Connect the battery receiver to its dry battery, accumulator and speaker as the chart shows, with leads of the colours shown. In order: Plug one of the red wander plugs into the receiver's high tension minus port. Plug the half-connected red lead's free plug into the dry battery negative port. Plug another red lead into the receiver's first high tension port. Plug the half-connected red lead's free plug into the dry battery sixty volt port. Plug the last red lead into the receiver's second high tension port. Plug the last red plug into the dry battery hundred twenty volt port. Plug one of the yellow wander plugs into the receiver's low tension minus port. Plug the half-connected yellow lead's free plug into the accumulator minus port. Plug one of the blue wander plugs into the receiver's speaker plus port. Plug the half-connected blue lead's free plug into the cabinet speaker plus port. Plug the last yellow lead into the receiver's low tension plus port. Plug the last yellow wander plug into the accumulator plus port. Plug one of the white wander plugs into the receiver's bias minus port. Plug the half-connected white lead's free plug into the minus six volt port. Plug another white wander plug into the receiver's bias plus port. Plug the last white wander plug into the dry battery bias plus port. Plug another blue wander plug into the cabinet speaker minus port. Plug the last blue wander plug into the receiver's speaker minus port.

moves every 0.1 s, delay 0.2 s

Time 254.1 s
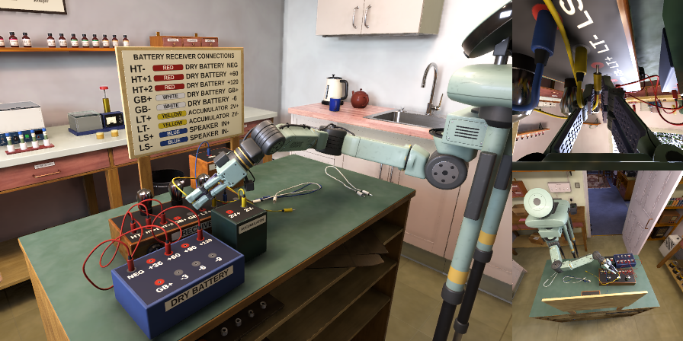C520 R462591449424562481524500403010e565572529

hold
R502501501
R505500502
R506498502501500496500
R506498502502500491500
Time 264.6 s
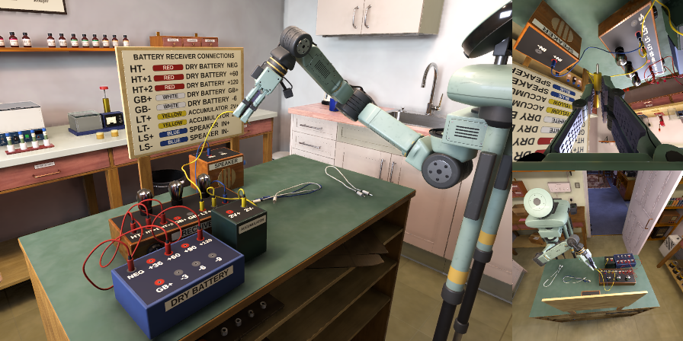C520 R487535493434575496506500400010e583543541

R477446486500500516500e483494473
R478450486500500515500e484495472
R481458487499500513500e485497474
R486469491499500510500e488499480
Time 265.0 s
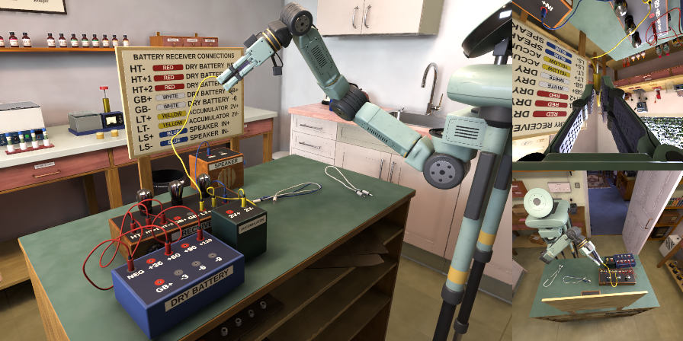C520 R477512487419558495506500400010e576541529

R491480494500501506500e493499486
R495491497500501503500
hold
hold
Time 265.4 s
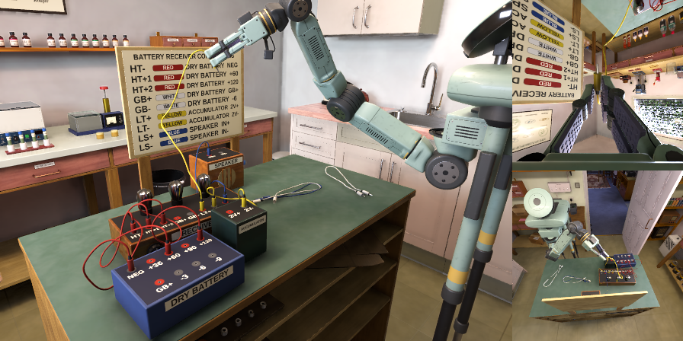C520 R472502484414550496505500400010e573540522

hold
hold
R507501490
R514502479
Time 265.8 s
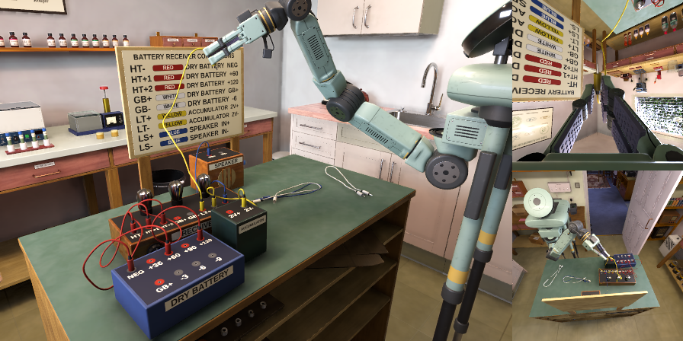C520 R472502484414550496505500400010e573540523

R521502468
R526503460
R530504454e499495491
R533504449e500491487
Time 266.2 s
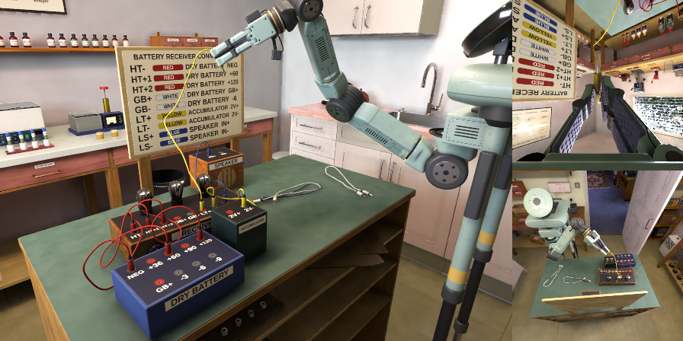C520 R481503471413550496505500400010e572540521

R534504448499502498500
R532507448498506495500
R520518455497513492500
R505532465497519489500
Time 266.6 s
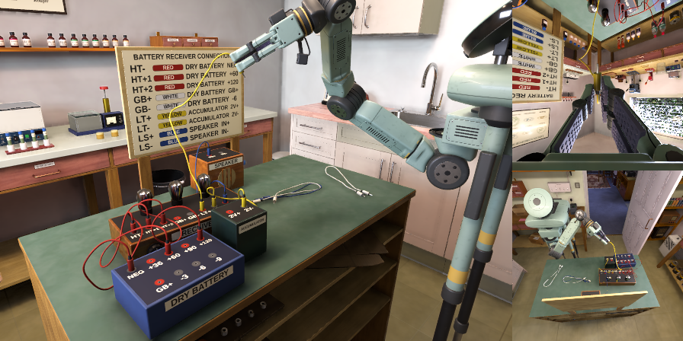C520 R497506447416553501498498400010e571535512

R490546477497520490500e490503460
R479554488497520492500e488512470
R474556494498519494500e487518473
R473557493499520494500e488521468
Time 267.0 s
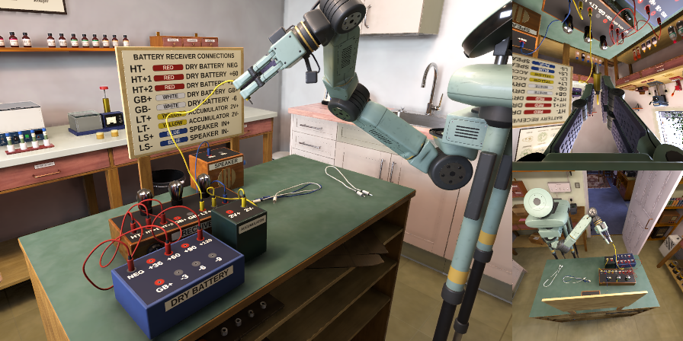C520 R491527438428565522467496406010e567536495

R474556492500520496500e489522465
R476556493500520498500e490525464
R482557495501519499500e492526467
R490556495502517499505e494526472
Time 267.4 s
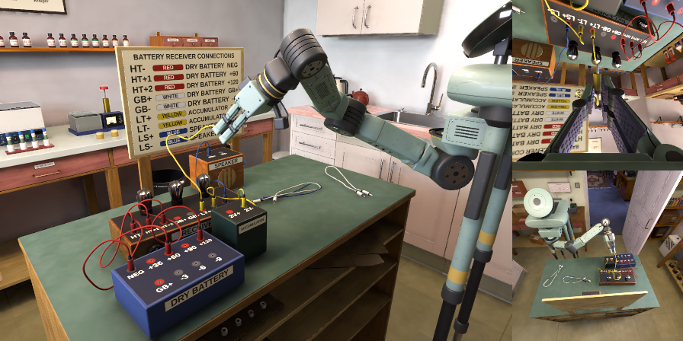C520 R481549435440569541443498418010e562546479

R499550492502512500500e494524483
R507541489501507500500
R510532489
R508523491e497509502
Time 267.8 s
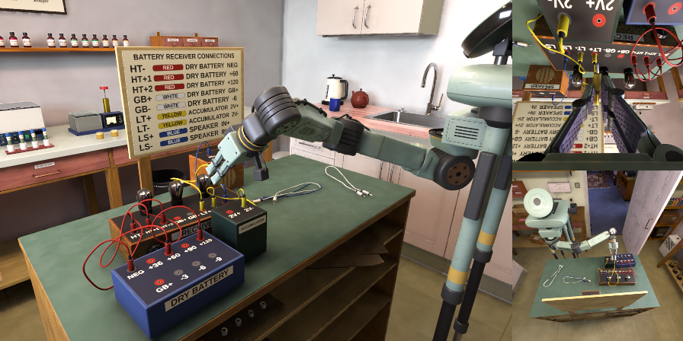C520 R481573431449568554427500431010e560557471

R504511496
R502503499
hold
hold
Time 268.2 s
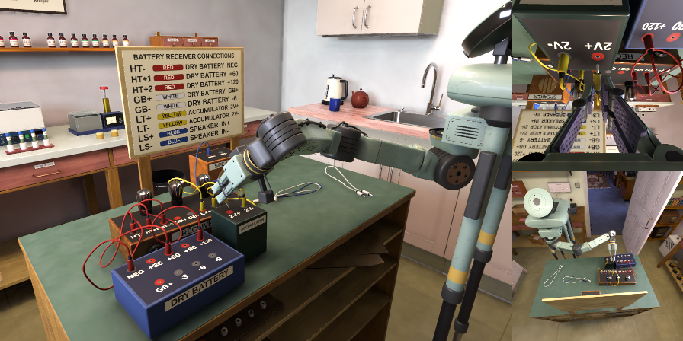C520 R483577429450568553427500431010e559559471

R500500499506501506500
R501500497512501512500e502497497
R503501495514500514500e503493497
R504501495513500512500e503494494
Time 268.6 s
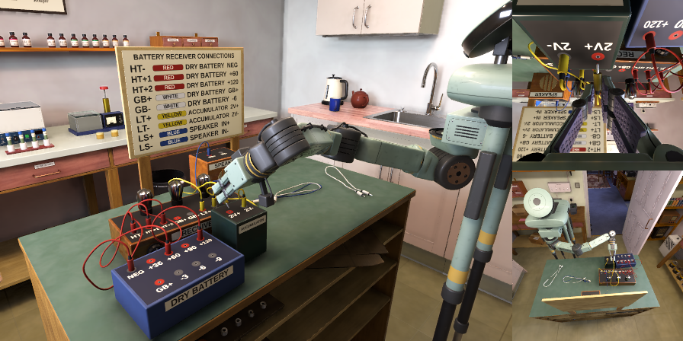C520 R483577429443555561427500432010e559559471

R503503497508500507500e502496496
R502505498
R502504499
R502503498
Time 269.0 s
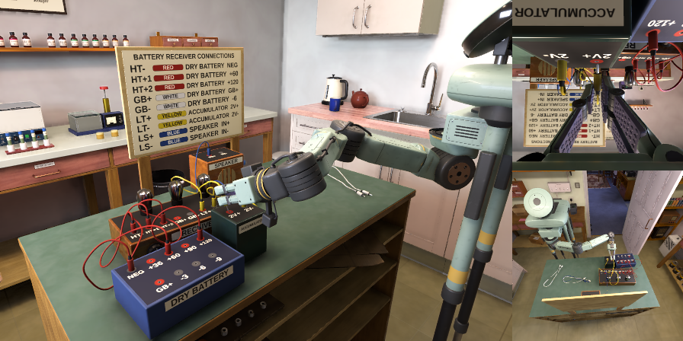C520 R484578427438543566427500432010e560557469

R501504498
R500505499
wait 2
R502505498
R503505497e501498499
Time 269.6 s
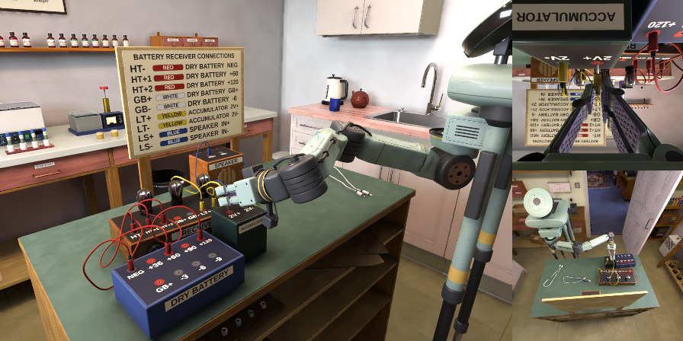C520 R484578427438543566427499432010e560557469

Re501497499
hold
hold
hold
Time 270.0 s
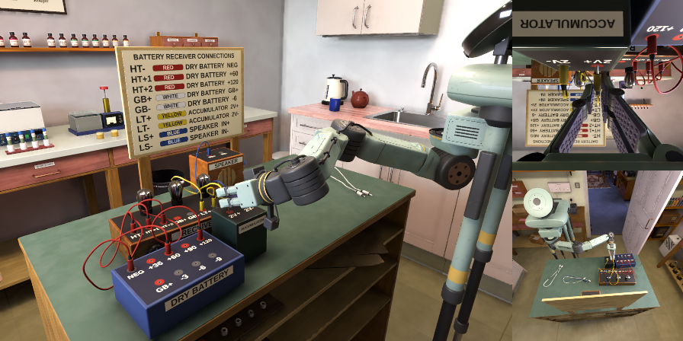C520 R485579427438543566427499432010e560556469

R502501497
R503501496499500498500
R504500495495500495500
R504499495490500491500
R503500496487499487500e501495503
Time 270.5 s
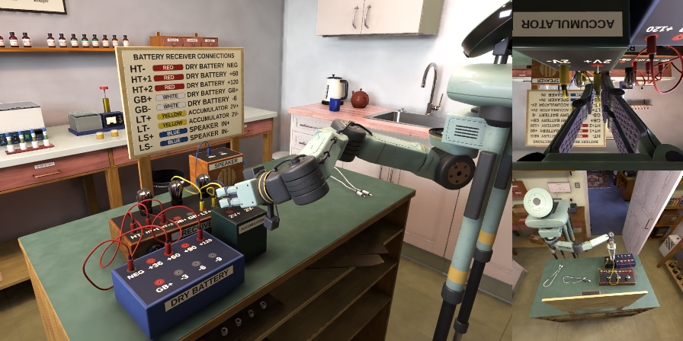C520 R486579426440548564427499432011e560556468

R502500497486499486500
R502500498485500485500
R500501499484500485500
R499501500483500485500
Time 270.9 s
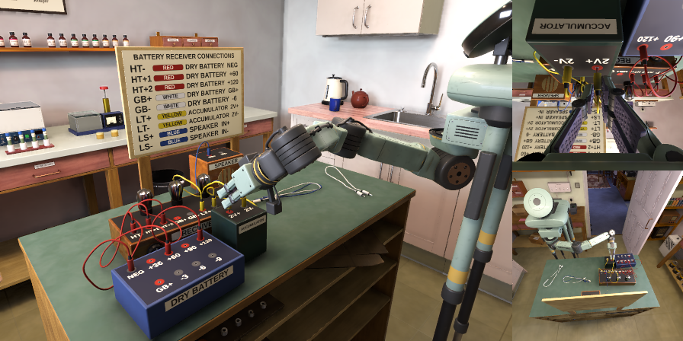C520 R486578425453572551427500432011e560555470

R499502501485500486490
R499506500490499491500
R499509500496499496500
R499509500
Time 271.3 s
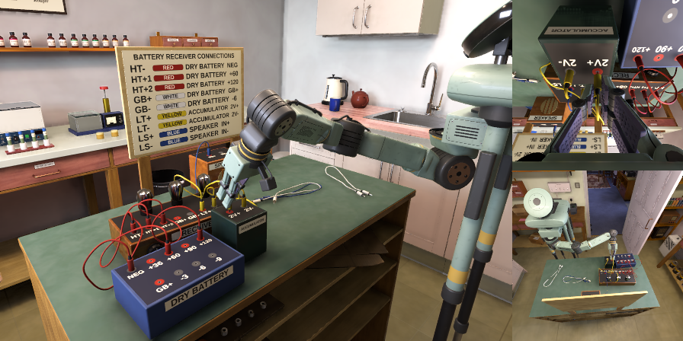C520 R486579426466587536427500432011e560555470

hold
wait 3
R499510499
R499514499
R499515500499500499500
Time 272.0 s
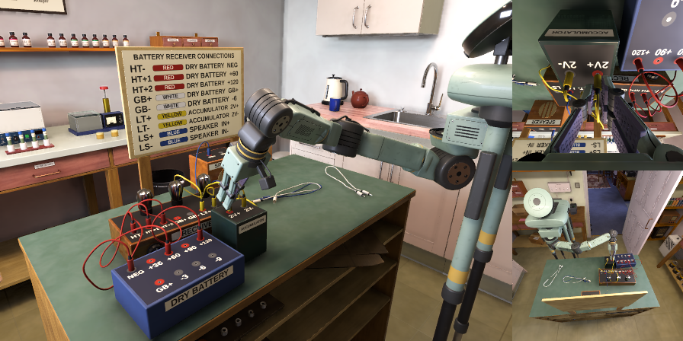C520 R486580426465586536427500432010e560556471

R498516500499500498500
hold
hold
R499508499501500499500
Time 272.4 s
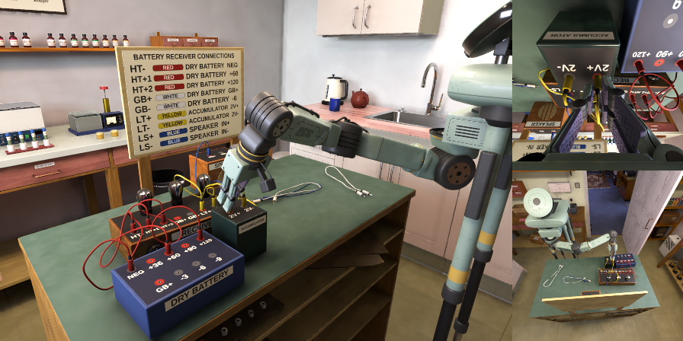C520 R486581426466587536427499432010e559557471

R499504499502500500504
R499501499501500501500e501496500
R499498499501500501500
hold
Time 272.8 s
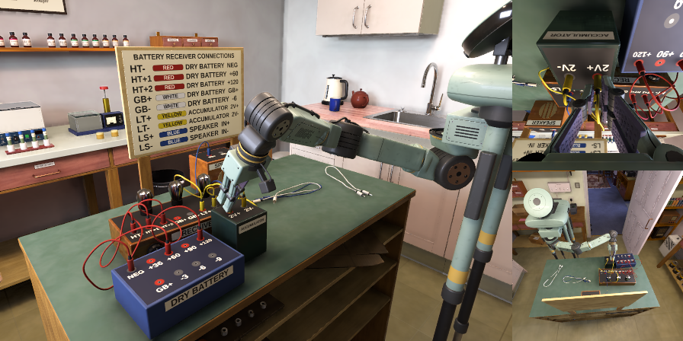C520 R486581426465586537427500432011e560556471

hold
hold
hold
R500500500500500500500
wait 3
R500500500500500500510
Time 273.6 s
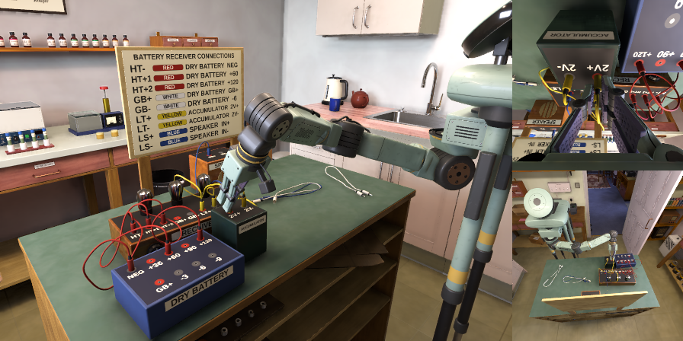C520 R486581426466586538427501432011e560555470

R500500500500500500508
hold
hold
hold
hold
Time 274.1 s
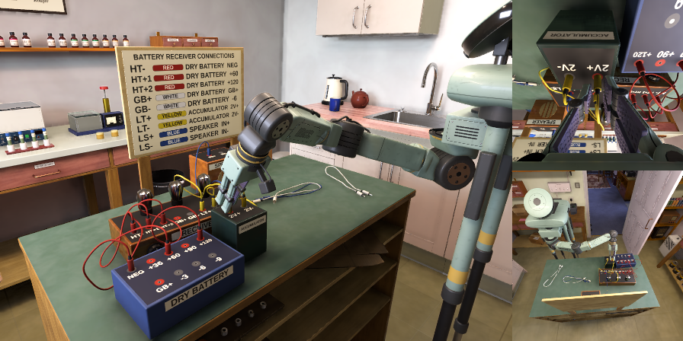C520 R486581426466586538427501432019e560555470

R504492495500500501506
R509483490
R514476485
R516472482500500501500e511482484
R519467480499500503500e514476488
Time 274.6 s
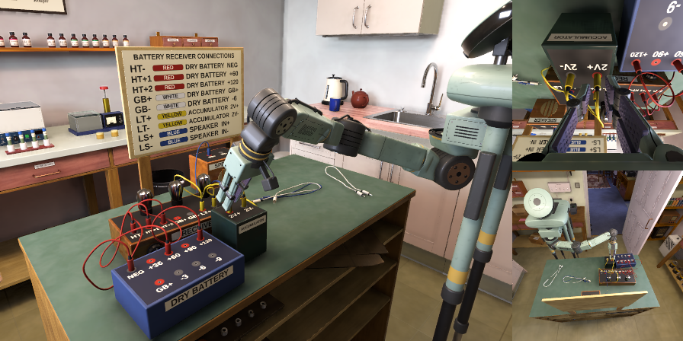C520 R489574422465586538427500432025e562552467

R521463483497500505500e512476496
R523471498494501508500e503480526
R523482515492501511500e496486554
R526491530491501511500e494494568
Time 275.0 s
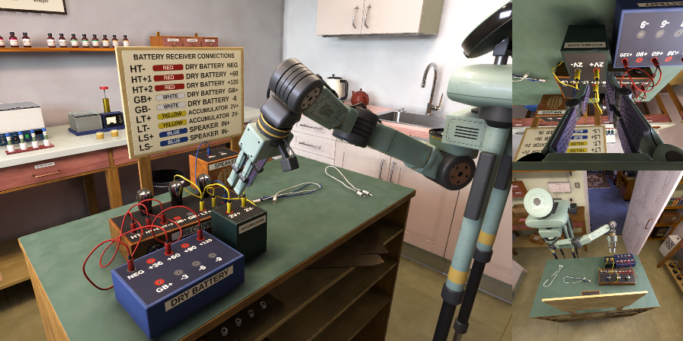C520 R499560416458584534427491432025e566542468

R530498536491502509500e497500568
R531503538491503507500e501504563
R530505538492503504500e504507557
R526507534493503502500e509502549
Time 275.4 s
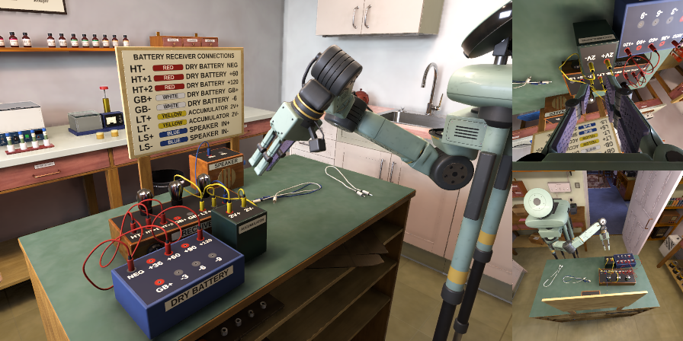C520 R511558430446580524429471436025e565541498

R522510528493503501500e513498542
R517510521495502500500e510502531
R512509516496501499500e505506521
R506507509498501498500
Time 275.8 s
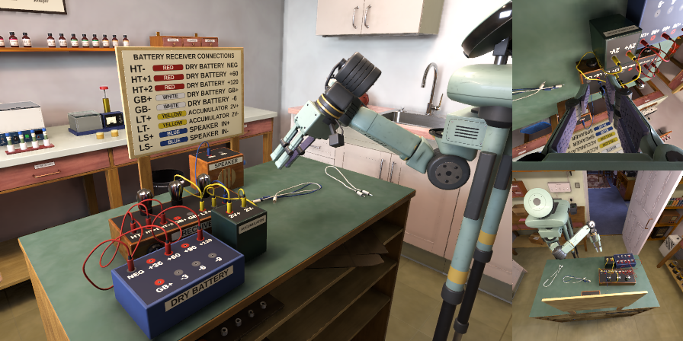C520 R521562443443581518428462442025e569542516

hold
hold
hold
hold
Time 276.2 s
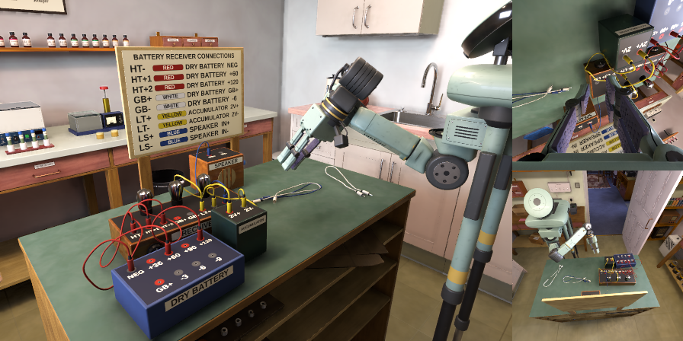C520 R523564445445582517427462443025e569544519

B500498500
B500493500
B500487500
B500481500
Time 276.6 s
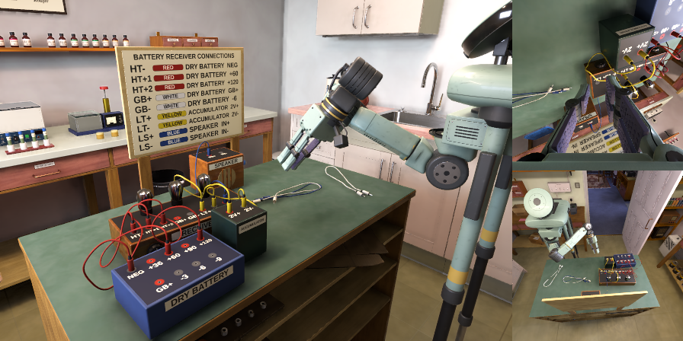C520 R524564445445582517427463443025e570544520

B500475500
B500470500
B500467500
B500465499
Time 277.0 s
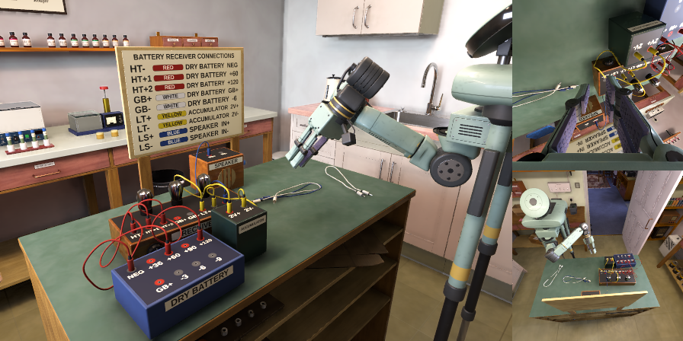C520 R533563454445582517427462443025e578544527

B500462499
B500460500
B500459500
B500459500
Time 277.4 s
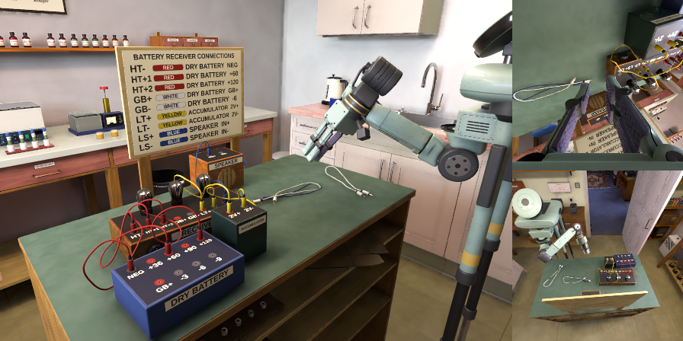C520 R543564464445582517427462443025e590544538

B499460500
B499462500
B500465499
B500468499
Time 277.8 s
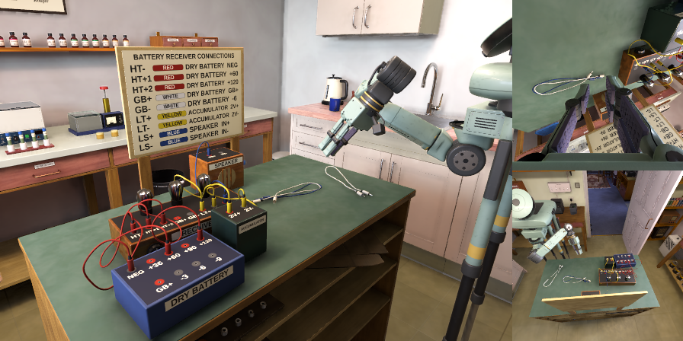C520 R557563476445582517427462443025e603544550

B500472500
B500477500
B500482500
B500488500
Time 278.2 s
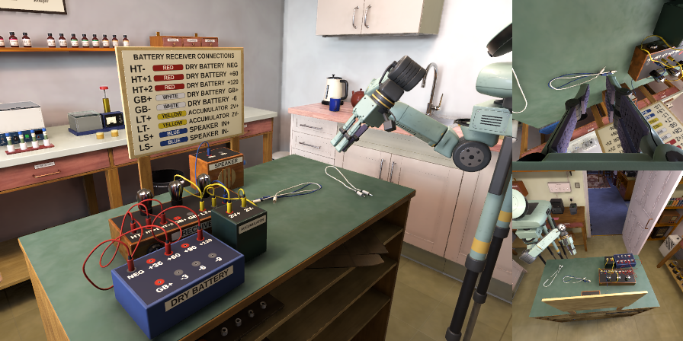C520 R566563485445582517427462443025e612544559

B500493500
hold
hold
hold
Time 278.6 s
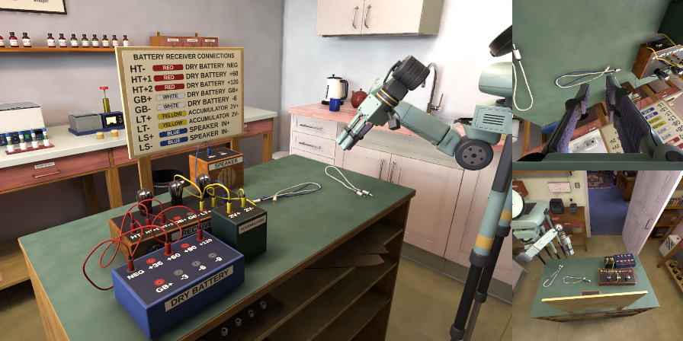C520 R568563488445582517427462443025e615544562

hold
hold
R505507506498501499500
R510515513496501498500e508503521
R515524520494502496500e514504531
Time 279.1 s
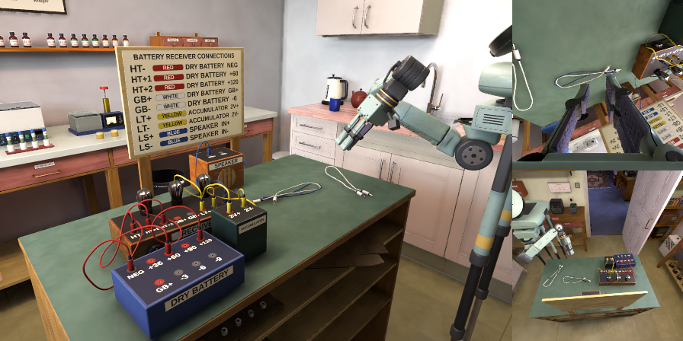C520 R569565488446582516426462444025e615545563

R518530524493504494500e512514533
R520536527492505491500e515517536
R522539529492505489500e520515538
R522539529493505486500e523512536
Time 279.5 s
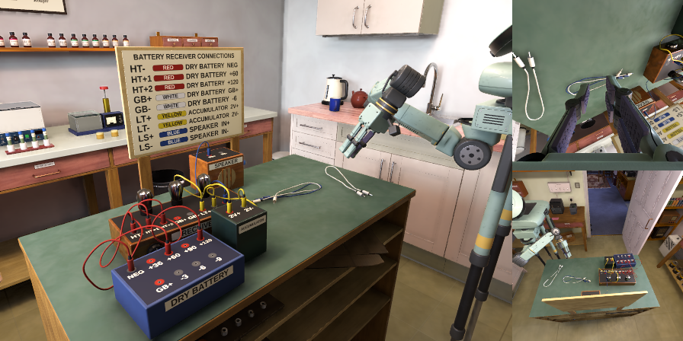C520 R575575497452587511421463451025e621549578

R521538528494505483500e522511531
R519536527494505482500e517518526
R516532524495505482500e515513520
R512528519497504484500e513504513
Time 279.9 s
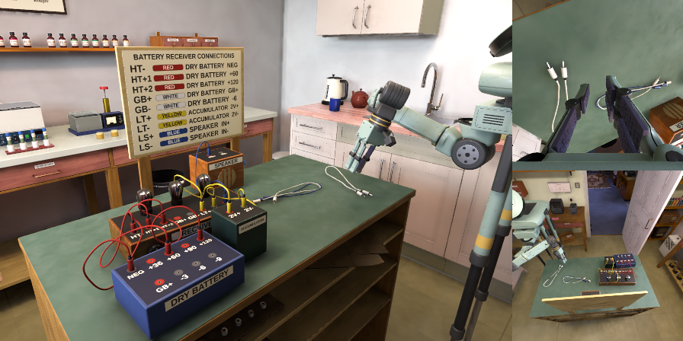C520 R586594511476597504410479462025e630556592

R510525515498504486500e507508509
R506520509498503490500e501512505
R503517506499502492500e498511502
R502510502e498505500
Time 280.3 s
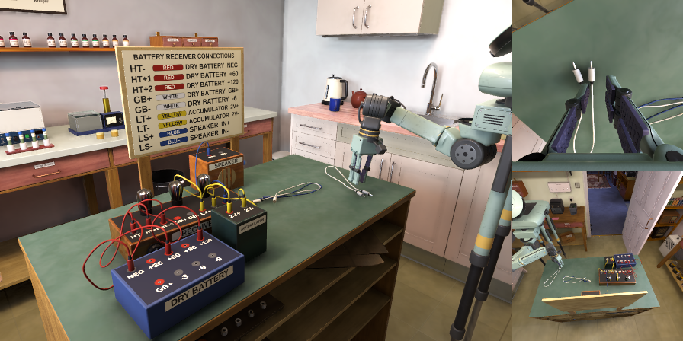C520 R590606518496600500405496468025e634560597

hold
R500500500
hold
R500500499500500500490
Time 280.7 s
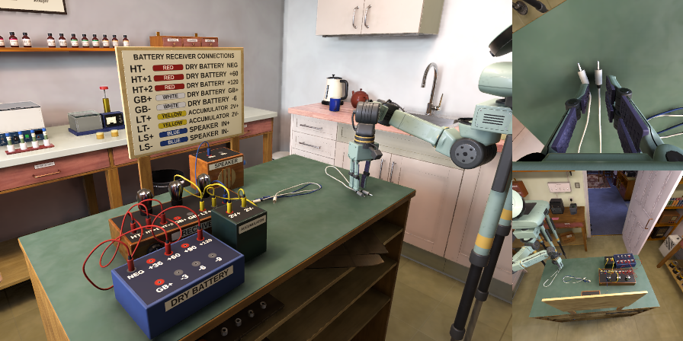C520 R591608519500600500405500468025e633561597

R501502494500499500500
R503504488
R504504486500499500500
R504504486500498500500
R502508492
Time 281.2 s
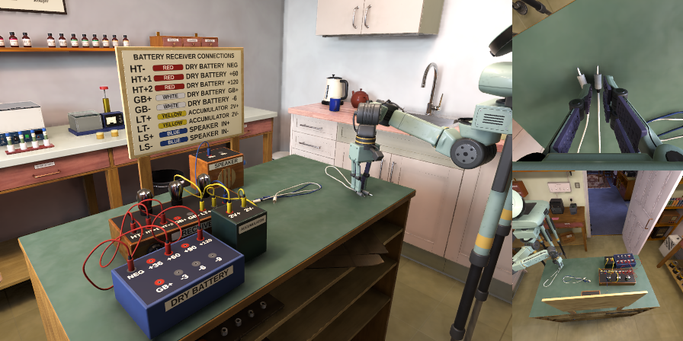C520 R592610514500600500406500467015e631561595

R501510497
R500508500
R499504501
R498501506
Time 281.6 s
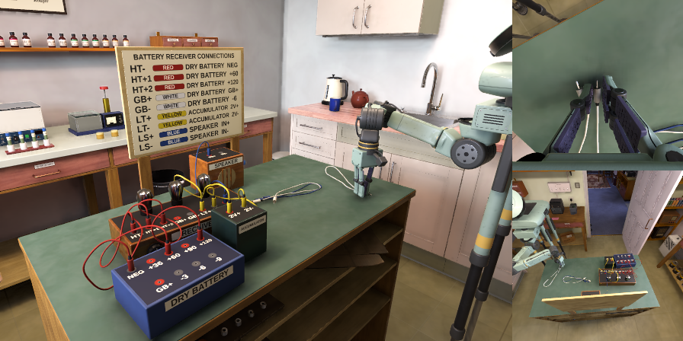C520 R592613512500600500406500466015e629563594

R496500511
R495500514
R495500513
R497500508
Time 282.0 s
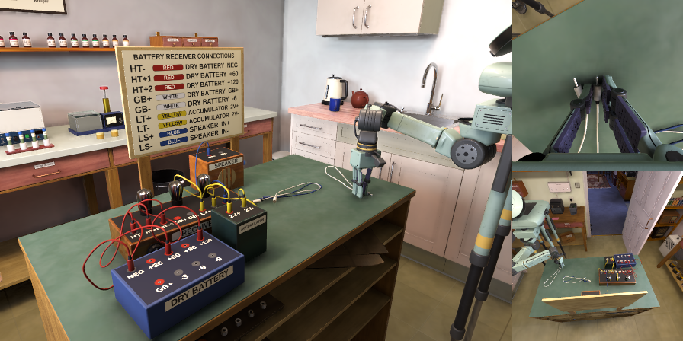C520 R591613516500600500406500466015e632564596

hold
hold
hold
R500500500500500500485
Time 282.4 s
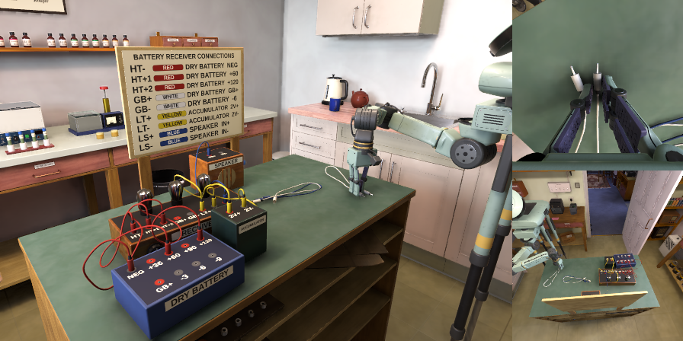C520 R590613518500600500406500466015e633564597

R500501500
hold
hold
hold
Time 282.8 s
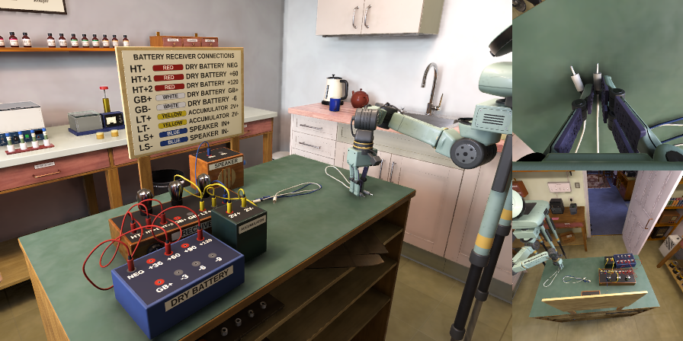C520 R590613518500600500406500466011e633564597

hold
R499491501
R498479503
R497467504e503482497
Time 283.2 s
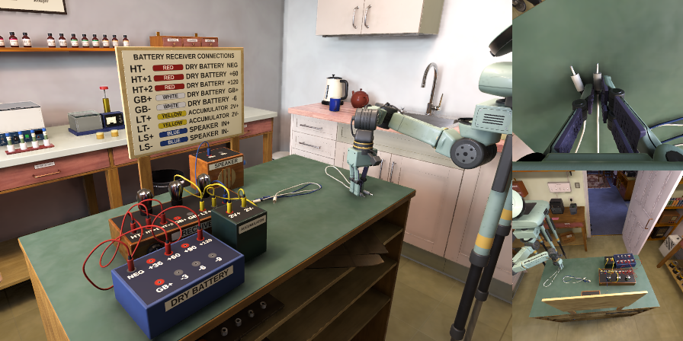C520 R590613518500600500406500466010e633564597

R496458504e504476495
R496451504500499500500
R495446505500497502500
R494443504499489506500
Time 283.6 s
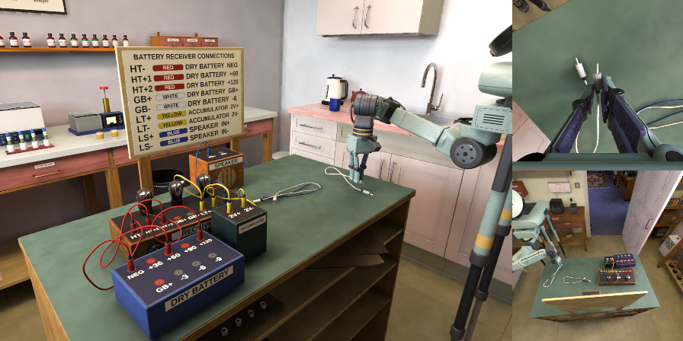C520 R588597520500600500406500466010e634555595

R493444502498481510500
R484447499499477512500
R475454496500476513500
R470464496501478513500e493493490
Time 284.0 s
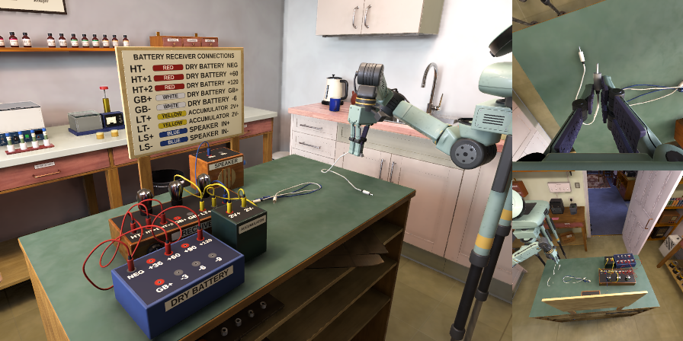C520 R586573521490599496415489448010e635548593

R470475498501482512500e495495492
R473483500501486510500
R479490501501489507500
R488495500501494504500
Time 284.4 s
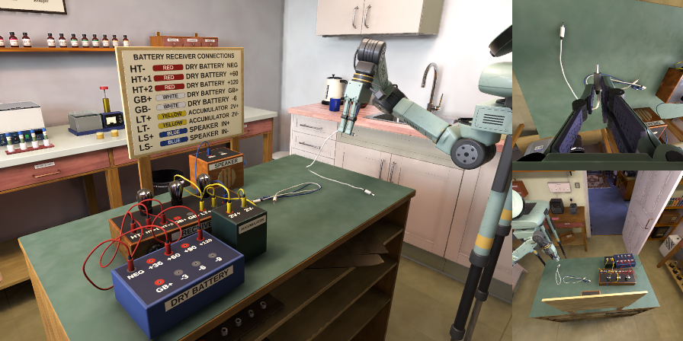C520 R573558520474596492438477425010e632546589

hold
R499500500500500501500
hold
hold
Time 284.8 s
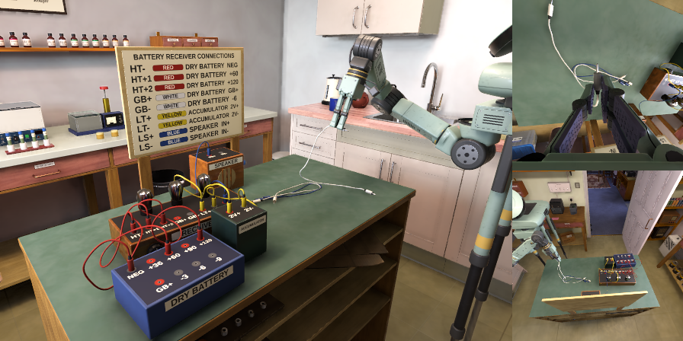C520 R569556520470595490445475420010e631547588

B500502500
B500505500
B499509500
B498513500
